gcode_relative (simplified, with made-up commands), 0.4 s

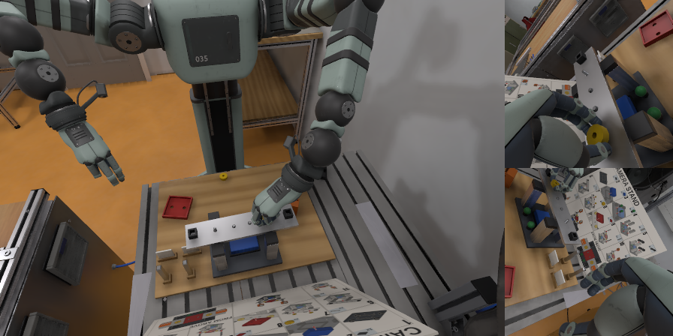R 436 -265 223, 0 -1 -100, 86 51 -1, 44, tips 12 11 105, 20 68 106, 6 68 105, -8 34 55. L 564 52 137, 0 1 -100, -31 95 1, 17, tips 13 -24 104, 20 -54 105, 5 -54 105, -8 -34 50. Base. Camera 844 -40 635, -65 13 -75, 20 98 0

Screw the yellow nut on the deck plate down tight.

T1 G91 G1 X0.3 Y-0.6 Z-0.3 A0.0 B0.0 C0.0 S44.6
T2 G91 G1 X1.2 Y-0.9 Z1.6 A-0.3 B0.3 C-41.0 S3.2
T2 M100 (thumb) 0.6 6.7 2.5
T2 M100 (index) 0.4 -4.4 1.2
T2 M100 (middle) -0.4 -1.3 1.3
T2 M100 (ring) 0.0 -0.2 0.0
